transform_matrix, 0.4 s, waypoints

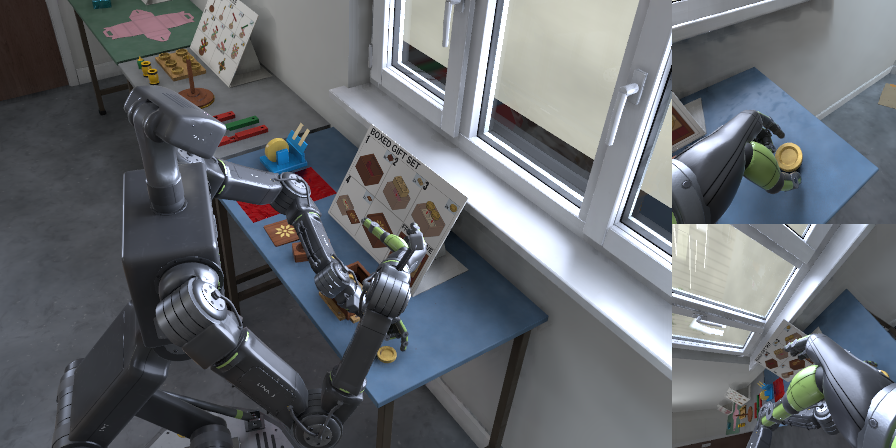R 444 -75 410, -15 99 3, 88 15 -44, 96, tips 15 -12 123, 21 106 124, 4 106 125, -13 107 122, -28 104 102. L 457 -67 23, 4 -42 -91, -100 -5 -2, 40, tips 15 -9 124, 15 -84 125, 7 -43 74, -10 -40 66, -21 -39 60. Base. Camera 106 -1071 1268, 17 76 -63, 97 -22 0
right matrix: 0.440 0.885 -0.155 0.444 0.038 0.154 0.987 -0.075 0.897 -0.440 0.034 0.410; gripper: 0.096; thumb: 0.015 -0.012 0.123; index: 0.021 0.106 0.124; middle: 0.004 0.106 0.125; ring: -0.013 0.107 0.122; little: -0.028 0.104 0.102
left matrix: 0.032 -0.999 0.040 0.457 -0.905 -0.046 -0.423 -0.067 0.425 -0.023 -0.905 0.023; gripper: 0.040; thumb: 0.015 -0.009 0.124; index: 0.015 -0.084 0.125; middle: 0.007 -0.043 0.074; ring: -0.010 -0.040 0.066; little: -0.021 -0.039 0.060
base: 0.000 0.000 0.000

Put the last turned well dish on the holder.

right matrix: 0.439 0.885 -0.155 0.444 0.039 0.154 0.987 -0.075 0.898 -0.440 0.033 0.410
left matrix: 0.027 -0.999 0.040 0.457 -0.908 -0.041 -0.417 -0.067 0.418 -0.025 -0.908 0.018; gripper: 0.033; thumb: 0.015 -0.015 0.124; index: 0.015 -0.079 0.125; ring: -0.010 -0.041 0.065; little: -0.021 -0.039 0.059
